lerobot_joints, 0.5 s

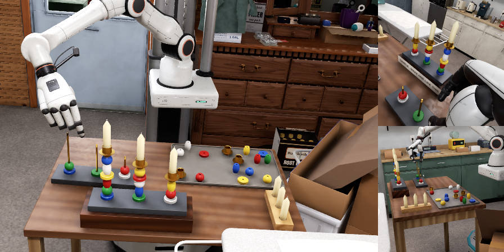R joints 48 48 63 20 86 -97, 627 -373 192, -7 33 -94, 97 26 2, 21, tips 22 37 176, 22 96 178, 9 63 101, -14 58 89, -31 56 82. Torso joints 536. Camera 1935 -220 874, -88 14 -45, 12 99 8
{"j1.pos": 47.9, "j2.pos": 47.6, "j3.pos": 62.8, "j4.pos": 19.5, "j5.pos": 86.3, "j6.pos": -96.7, "grip.pos": 15, "thumb_x.pos": 21.7, "thumb_y.pos": 37.4, "thumb_z.pos": 176.0, "index_x.pos": 21.8, "index_y.pos": 96.4, "index_z.pos": 177.8, "middle_x.pos": 8.8, "middle_y.pos": 63.0, "middle_z.pos": 100.9, "ring_x.pos": -14.1, "ring_y.pos": 57.9, "ring_z.pos": 89.1, "little_x.pos": -31.0, "little_y.pos": 56.3, "little_z.pos": 81.7, "t1.pos": 535.7}

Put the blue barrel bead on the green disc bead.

{"j1.pos": 40.2, "j2.pos": 35.1, "j3.pos": 87.0, "j4.pos": 28.7, "j5.pos": 72.1, "j6.pos": -98.4, "grip.pos": 15, "thumb_x.pos": 21.9, "thumb_y.pos": 37.1, "thumb_z.pos": 176.1, "index_x.pos": 21.7, "index_y.pos": 95.8, "index_z.pos": 177.7, "middle_x.pos": 8.9, "middle_y.pos": 62.4, "middle_z.pos": 104.8, "ring_x.pos": -14.0, "ring_y.pos": 56.9, "ring_z.pos": 93.8, "little_x.pos": -29.7, "little_y.pos": 55.0, "little_z.pos": 84.9, "t1.pos": 535.7}
